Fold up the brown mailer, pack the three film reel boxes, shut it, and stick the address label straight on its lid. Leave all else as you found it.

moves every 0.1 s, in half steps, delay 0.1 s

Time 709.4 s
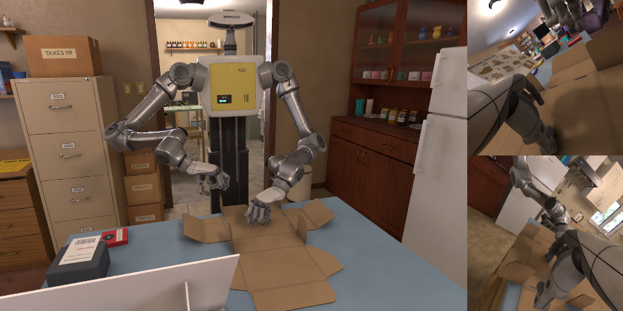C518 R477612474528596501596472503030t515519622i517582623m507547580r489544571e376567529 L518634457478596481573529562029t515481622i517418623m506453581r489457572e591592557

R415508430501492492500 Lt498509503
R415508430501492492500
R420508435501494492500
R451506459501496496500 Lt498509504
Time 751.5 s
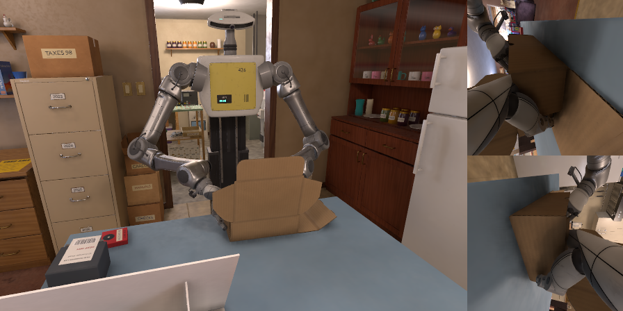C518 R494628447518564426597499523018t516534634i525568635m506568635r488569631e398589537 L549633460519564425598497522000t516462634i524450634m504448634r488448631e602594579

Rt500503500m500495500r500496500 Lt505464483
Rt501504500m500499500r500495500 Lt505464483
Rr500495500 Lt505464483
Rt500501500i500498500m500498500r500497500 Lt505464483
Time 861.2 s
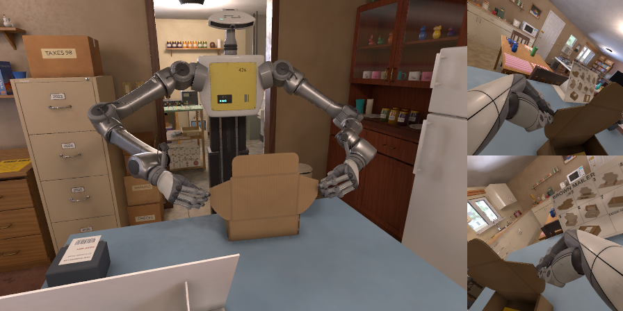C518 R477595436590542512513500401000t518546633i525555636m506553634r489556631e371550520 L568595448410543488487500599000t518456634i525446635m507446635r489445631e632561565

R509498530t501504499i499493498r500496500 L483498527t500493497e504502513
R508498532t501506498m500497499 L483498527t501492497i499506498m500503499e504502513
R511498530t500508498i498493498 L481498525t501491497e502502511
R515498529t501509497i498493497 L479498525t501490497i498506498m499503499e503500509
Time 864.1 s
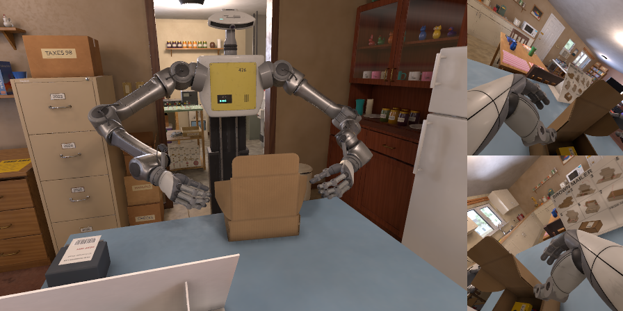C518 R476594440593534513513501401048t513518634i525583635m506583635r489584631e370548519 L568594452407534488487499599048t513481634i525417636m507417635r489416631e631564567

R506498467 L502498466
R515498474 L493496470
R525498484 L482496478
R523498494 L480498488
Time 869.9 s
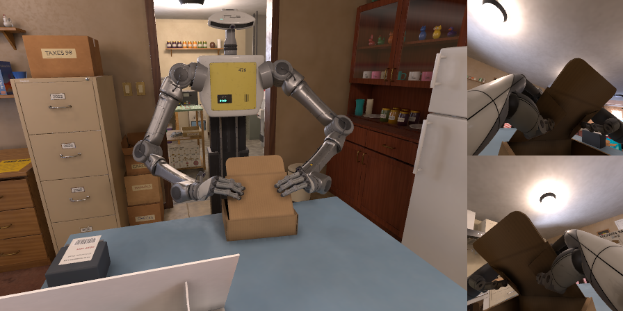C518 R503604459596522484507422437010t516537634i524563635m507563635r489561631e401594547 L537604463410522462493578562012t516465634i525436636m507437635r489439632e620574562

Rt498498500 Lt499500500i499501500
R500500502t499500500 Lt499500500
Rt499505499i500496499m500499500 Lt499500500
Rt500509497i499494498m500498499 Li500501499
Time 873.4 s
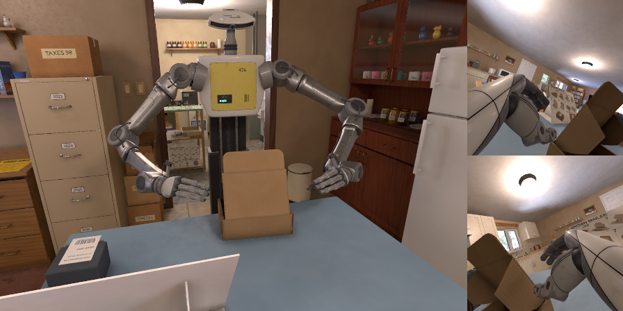C518 R474591450593536490511449414041t514522634i525579636m507580636r489580631e373575546 L565598459410537477500553585047t513481634i525418635m507418635r488417631e637550560

R480418523500512524500t501505500i500494500m500494500r500495500 L490496486495524469500
R484418523500512524500t501505500i500494500m500494500r500495500 L491496484495524469500
R488420522498512524500t501505500i500494500m500495500r500495500 L487496481495524469500
R502428523498512524500t501505500i500494500m500494500r500495500 L481496480495524469500
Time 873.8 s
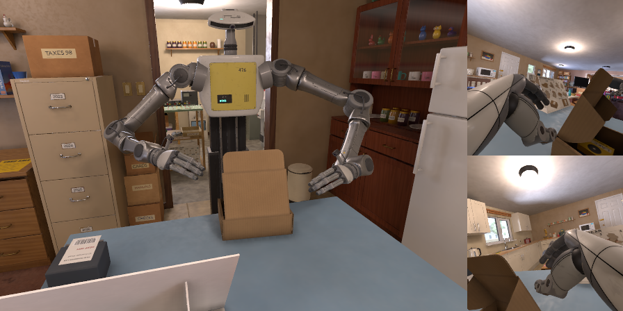C518 R470575454583552482512451414027t515528634i525571636m507573636r489573631e368571551 L564599456418556490526553581047t513481634i525418635m507418635r488417631e635540549

R516438523498512524500t501505500i500494500m500494500r500495500 L476496475495524469500
R538450523500512524500t501504500i500494500m500494500r500495500e521506463 L471498470495524469500
R557462520500512524500t501505500i500494500m500494500r500495500e539516444 L466500465495524469500
R567470520500512524500t501505500i500494500m500494500r500495500e553520430 L460502462496522467500
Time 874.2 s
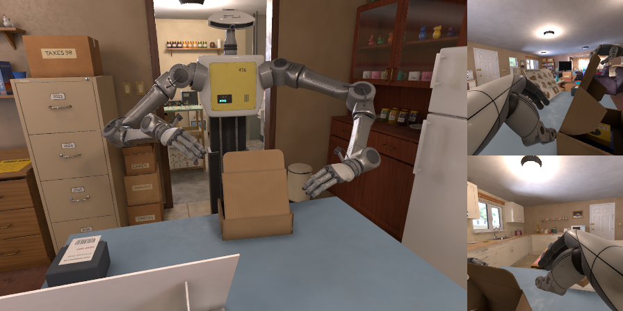C518 R475566458572565475512453413016t516533634i525565636m507566636r489568631e372572545 L559599451429571500548548573047t513481634i525418635m507418635r488417631e629531536

R569472521497512526500t501505500i500494500m500494500r500495500e566518418 L456502460496522467500
R569472523497512526500t501505500i500493500m500494500r500495500e573514412 L455500459495522469500
R569474523499512526500t501505500m500494499r500495500e584508405 L453500459495524469500
R565480522500512524500t501505500i500496499r500495500e590502408 L450504461495524469500
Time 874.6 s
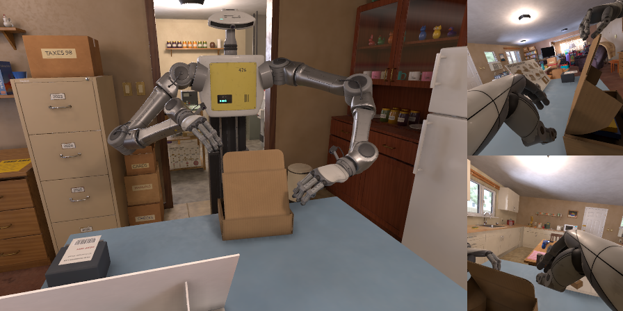C518 R489561462557576468512454412002t517539634i525557636m507558636r489562631e387576528 L550601442448585508569536562047t513481634i525418635m507418635r488417631e617523520

R559488521499512526500t501505500r500495500e590498417 L448508464495522469500
R553494520499512526500t500502500r500496500e593494425 L438520475495522469500
R549496519499512526500t500506498i499496499m499498500e593490433 L426532485495522469500
R545500518501514527500t501513495i498492497m499496499e594490440 L413548497495522471500
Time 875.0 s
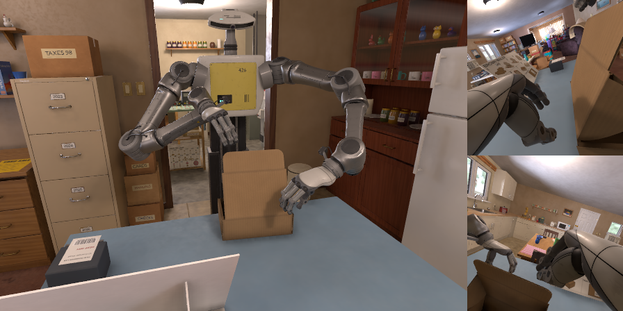C518 R500559465539584463512455411000t517543635i525555636m507555635r489556631e406576512 L539605435470594513585521548047t513481634i525418635m507418635r488417631e598520508

R545502518501514527500t502520491i497488494m499494497e595486446 L407556508495520473500
R547502519499512526500t501512495i498492496m500497498 L411562519496518475500
R546504516499512526500t500502499i499497499m501500500 L424560527496514479500
R543514512500512524500t500499500i499498500 L453538526496508487500
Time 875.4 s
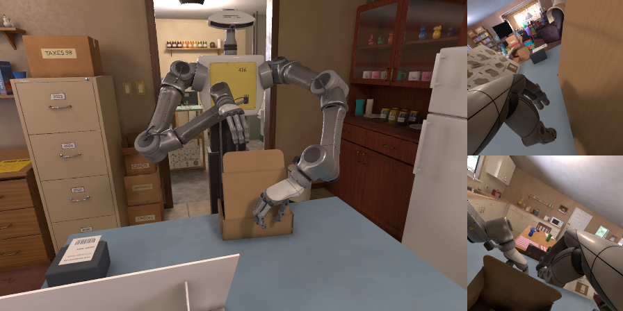C518 R509560468519590460512457410000t518547633i526555635m506553634r489555631e426573503 L522618437490599514594505535047t513481634i525418635m507418635r488417631e580523501

R539520507500510520500i499498499 L482512519
R526514505502506513500 L499498516
L499496514
L498496510
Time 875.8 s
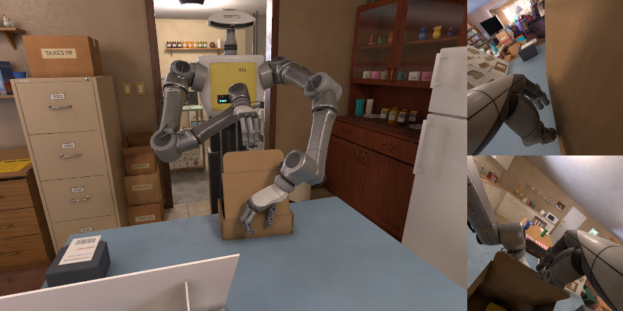C518 R515563469505591460511459409000t518544634i525555635m507553635r489555631e435572501 L518622440494599512594501533047t513481634i525418635m507418635r488417631e580522501

hold
hold
hold
Ri500497499
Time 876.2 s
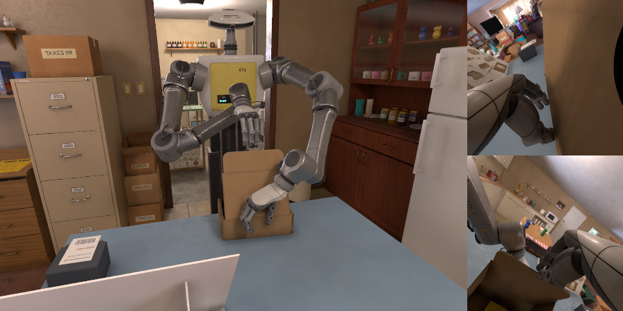C518 R515563469505591460511459409000t518544634i525555635m507553635r489555631e435572501 L518621441494599512594501533047t513481634i525418635m507418635r488417631e580522501

hold
Rt500503499i499497499 L501498504
hold
hold
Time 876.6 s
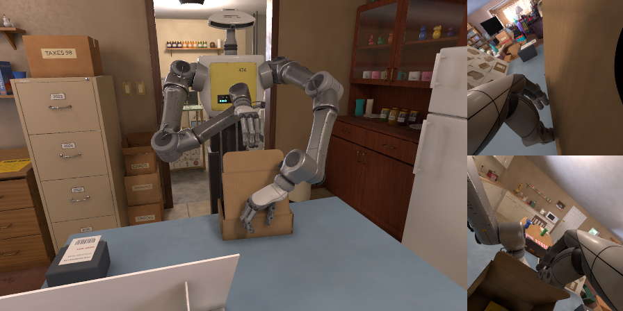C518 R515563469505591460511459409000t518545633i525555635m507553635r489555631e435572501 L518621441494599512594502533047t513481634i525418635m507418635r488417631e581522501

hold
R500506500
R500514498
R501518496
R500516498
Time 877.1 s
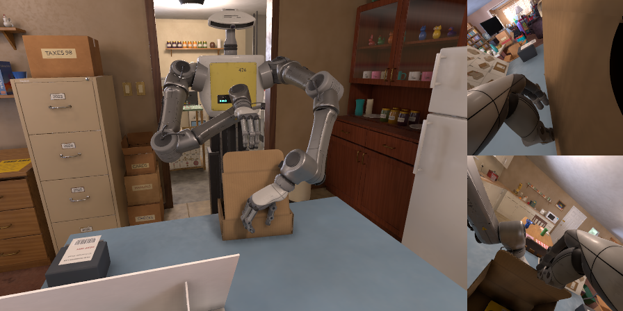C518 R515565468505591460511459409000t518545633i525555635m507554635r489555631e434573502 L518621441494599512594502533047t513481634i525418635m507418635r488417631e581522501

R498518510e487504504
R496526520t500502500
R496532524i500499500
R496540522t501503499m500502501
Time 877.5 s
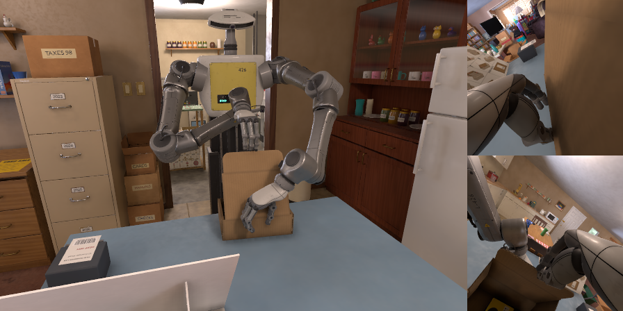C518 R515568471506591459511459410000t517543634i524553635m507551633r489555631e433575504 L518621441494599512594502533047t513481634i525418635m507418635r488417631e580523501

R496552522i500499500r500498500
R497566518t501504498i501500500r500496500
R497576504t502509497i501500500m500504502e469522525
R498582487i501502501e464514520
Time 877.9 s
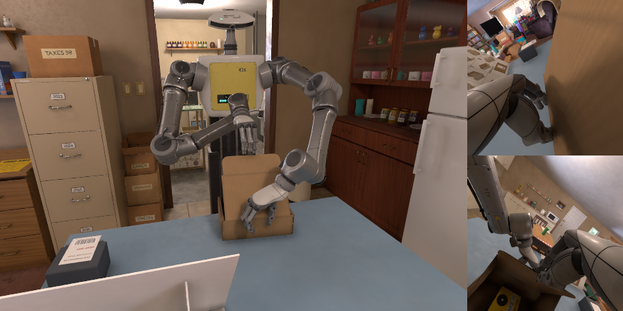C518 R514578477506591460511459409000t517539635i524549633m506547630r489552631e430580509 L518621440494599512595502532046t513480634i525418635m507418635r488417631e580523501

R500572476
R503556474t501509498i499498500
R501534484t501510498i499500500m500500501r500504500
R499512494t501511497i499499499m500499500
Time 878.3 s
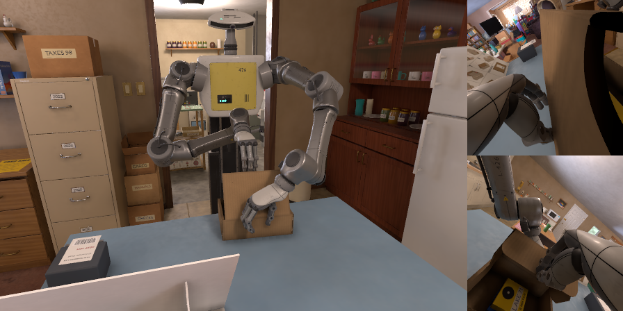C518 R515590472505591460511460409000t517542634i525551635m506553634r489552631e426582511 L518621441494599513595501533047t513481634i525418635m507418635r488417631e580522501

Rt501512496
Rt501511497
Rt501512496
Rt501513496i499498499
Rt501511496i499499499
Rt501504499i501503501m500501501 Lt500500499
hold
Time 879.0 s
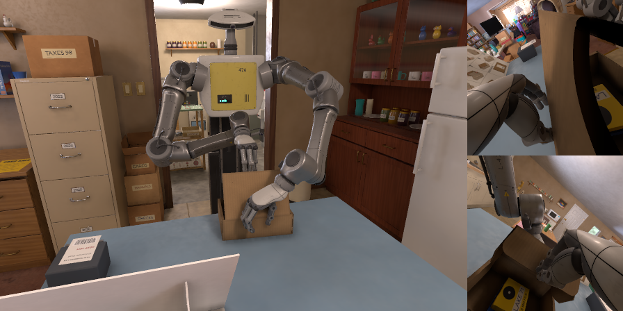C518 R515590472505591460511459409000t517542635i524551634m506552634r489555631e425582512 L518621441494599512595502533046t513481634i525418635m507418635r488417631e581522501

Rt501504498i501504500
Rt501504498m500501500 Lt500501500
hold
R500498502t501505499i502506502
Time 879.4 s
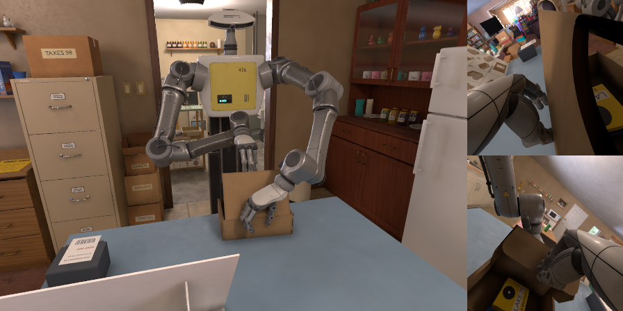C518 R515591472505591460511459409000t517540634i524551634m506554635r489555631e425582512 L518621441494599513595502533047t514481633i525418635m507418635r488417631e580522501

R503488509504500501500t500500499i502508501m500505500r500505501
R505474517508500501500t498488500i504520502m501517501r500516501 Lt500500501
R505460519508500501500t496478500i502528501m500522501r500520500e523490484 Lt500500501
R501450516t497479500i501526500m500522500r500521499
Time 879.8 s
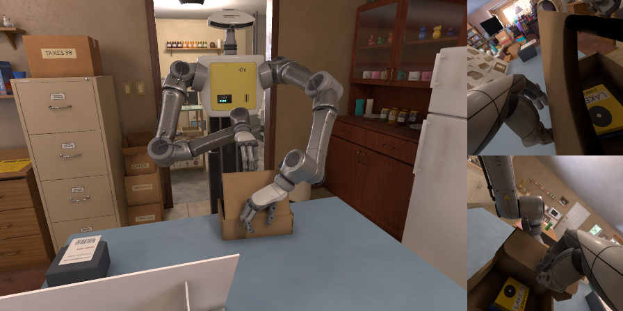C518 R515585475505593464511463408030t514526635i527572636m507573636r489573632e428581510 L518621441494599512595502533047t513481634i525418635m507418635r488417631e581522501

R500446510i500519499
R501446504i498510499m500507500
R501446496t500499500i498503499
R501452492i499499500e517476475
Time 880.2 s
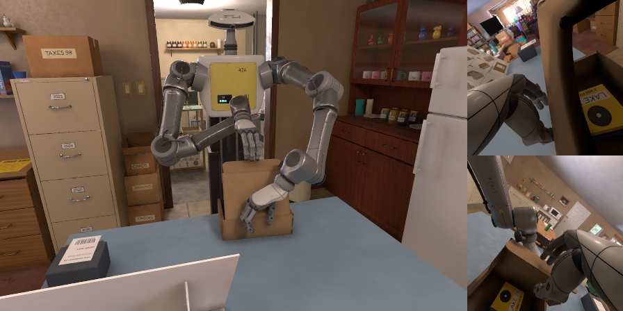C518 R515575475505593464511464408050t513518634i525585635m506582635r489582631e433578507 L518621441494599513594501533047t513481634i525418635m507418635r488417631e581522501

R502460486t500501500
R504470478i500498500
R508484465508500501500t500501500
R513500452518500503500
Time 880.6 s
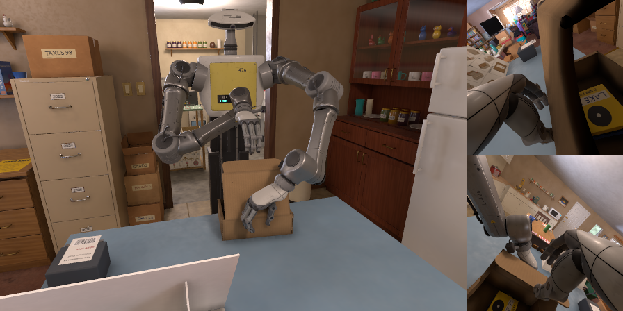C518 R516569470504594466512466407048t513519634i525583635m506582635r489582631e436574502 L518621441494599512594501533047t513481634i525418635m507418635r488417631e581522501

R510510453514500501500
R506512467506500499500
R501512482e489494496 Lt500500499
R499510492
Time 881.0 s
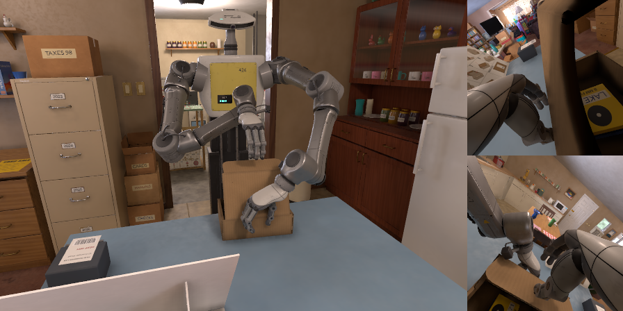C518 R518572462503596473512473404047t513519634i525583635m506582635r489582631e436572501 L518621441494599512594502533046t513481634i525418635m507418635r488417631e581522501

R498510498
R499510504
R499506506
hold
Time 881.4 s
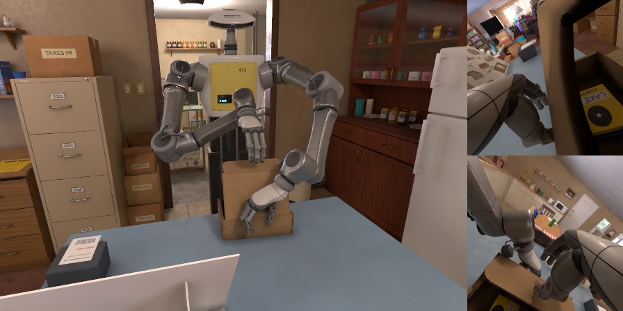C518 R518574462504596473512473405047t513519634i525583635m506582635r489582631e435573502 L518621441494599512594502533047t514481633i525418635m507418635r488417631e581522501

hold
R499514514504500501500 Lt500500501
R497530526506500501500
R496536532
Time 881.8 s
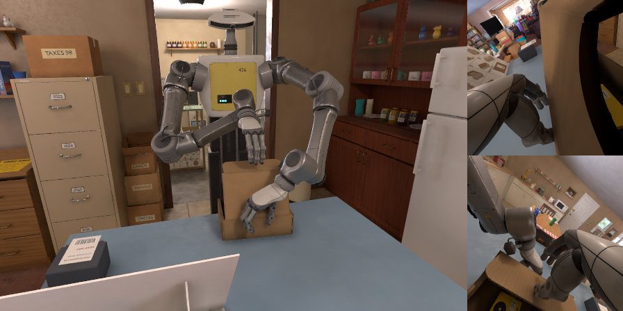C518 R518578465503597475512475404047t513519634i525583635m506582635r489583631e435575504 L518621441494599512594502533047t513481634i525418635m507418635r488417631e581522501

R494536533502500500500
R495536530
R497540526e485516518
R498544520
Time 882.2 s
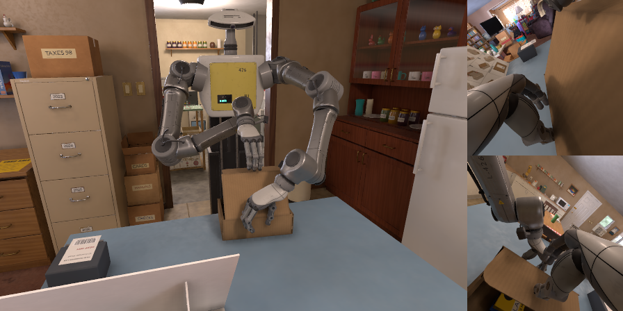C518 R517586471503597476512476404047t513519634i525583635m506582635r489583631e433580508 L518621441494599512594502533047t513481634i525418635m507418635r488417631e581522501

R497546516498500500500
R498542512488500498500
R498540512476500498500t500501500
R498542510472500497500
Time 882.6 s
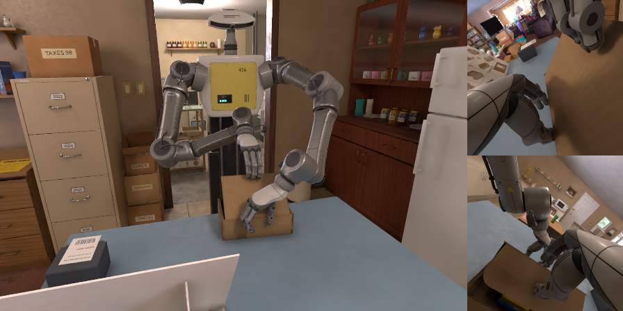C518 R517594473504595468512468406048t513518634i525583635m506582635r489583631e429583513 L518621441494599512594502533047t513481634i525418635m507418635r488417631e581522501

R499548506476500498500e474512518
R500550500484500497500t500502500e479508513
R498550500490500498500e483508513
R497548506490500498500t501503500
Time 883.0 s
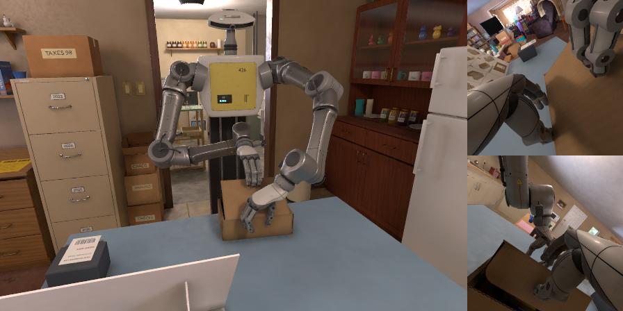C518 R517604473505590457511456411049t513517634i525583635m506582635r489583631e425586517 L518621441494599512594502533047t513481634i525418635m507418635r488417631e581522501

R498542514488498498500t501504500 Lt500500499
R498526512t501505500
hold
Rt501505500
